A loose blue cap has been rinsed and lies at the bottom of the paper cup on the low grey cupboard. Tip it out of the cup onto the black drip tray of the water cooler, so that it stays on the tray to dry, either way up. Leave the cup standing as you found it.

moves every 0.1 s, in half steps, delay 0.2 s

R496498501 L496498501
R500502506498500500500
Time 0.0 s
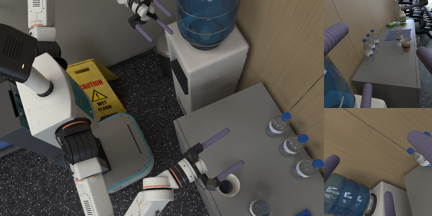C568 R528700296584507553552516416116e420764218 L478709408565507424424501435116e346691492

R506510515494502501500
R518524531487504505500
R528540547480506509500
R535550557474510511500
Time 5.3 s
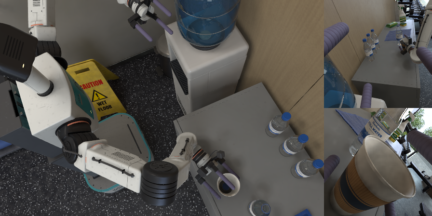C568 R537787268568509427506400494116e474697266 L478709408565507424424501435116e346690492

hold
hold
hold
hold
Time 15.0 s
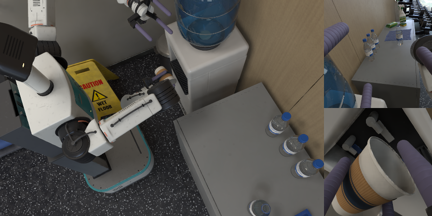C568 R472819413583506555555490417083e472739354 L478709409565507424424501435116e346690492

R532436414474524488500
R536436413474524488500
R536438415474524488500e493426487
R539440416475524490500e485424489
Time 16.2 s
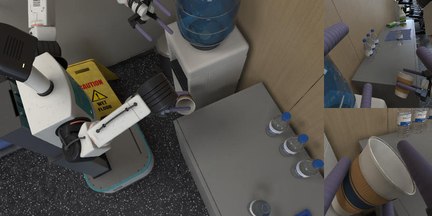C568 R500784361600508502507432427083e473693335 L478709409565507424424501435116e346690492

R548468420476526502500
R543472417476524504500
R541476416477524506500
R538482414477526506500
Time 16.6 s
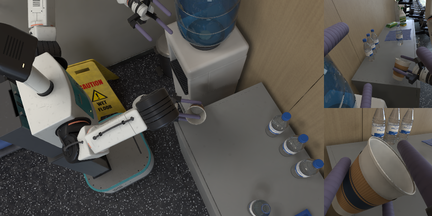C568 R511776345598508482496419442083e474685319 L478709409565507424424501435116e346690492

R535488411475526508500
R533492409476526510500
R531494408478524510500
R529498408478524510500
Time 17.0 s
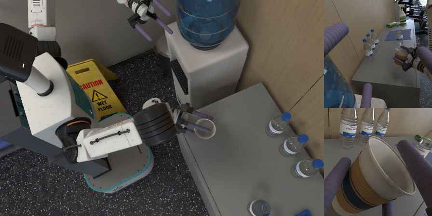C568 R520773325592509462492409459083e473681306 L478709409565507424424501435116e346690492

R527502409478526512500
R527506409479526514500
R524508407479524516500
R524510405480522517500e503514456
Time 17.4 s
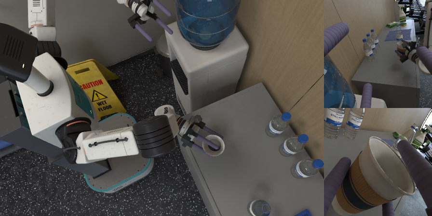C568 R526774305582508444494403477083e472681297 L478708409565507424424501435116e346690492

R523514403482520517500
R524520405486516512500
R523526412494512508500
R521530427
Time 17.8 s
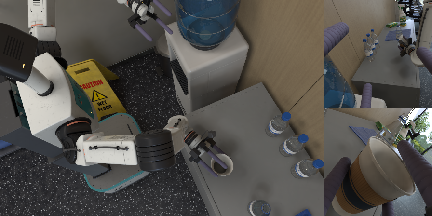C568 R532777284571509430504400492083e473683288 L478708408565507424424501435116e346690492

R515530443
R507528463500500500500
R503522481
R500514494
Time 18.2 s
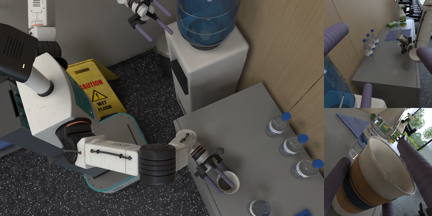C568 R537784269568509427506400493083e474688279 L478708408565507424424501435116e346690492

R498508499
R498502500
hold
hold
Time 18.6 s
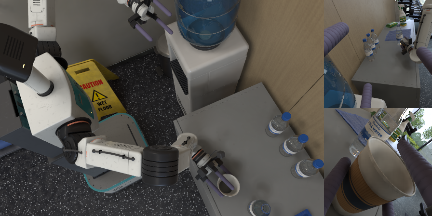C568 R537787268568509427506400493083e475691278 L478709408565507424424501435116e346690492

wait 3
R496498501
hold
hold
R498498500
hold
